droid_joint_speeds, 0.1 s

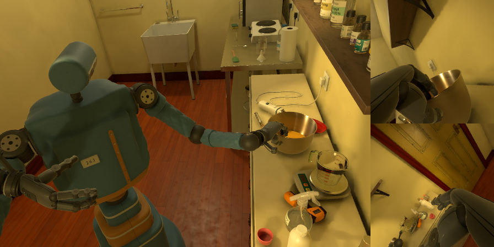R joints 59 36 -13 128 -99 81 -72, 445 -100 427, -10 98 -19, 94 2 -35, 96, tips 17 -13 122, 29 106 124, 6 107 125, -18 107 121. L joints 23 33 10 90 -44 -94 79, 443 695 120, 4 61 -79, 25 -77 -59, 26, tips 17 -24 123, 25 -66 125, 6 -66 125, -13 -40 66. Torso joints 345. Camera 1016 -96 885, -72 40 -57, 56 82 -13

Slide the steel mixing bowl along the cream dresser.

[0.00, 0.00, 0.00, 0.00, 0.00, 0.00, 0.00, 0.00, 0.000, 0.000, 0.000, 0.000, 0.000, 0.000, 0.000, 0.000, 0.000, 0.000, 0.000, 0.000, -0.04, -0.02, 0.01, -0.04, -0.01, 0.04, 0.06, 0.82, 0.000, -0.009, 0.000, -0.002, 0.017, 0.000, 0.000, 0.015, 0.000, 0.000, 0.000, 0.000, 0.000]
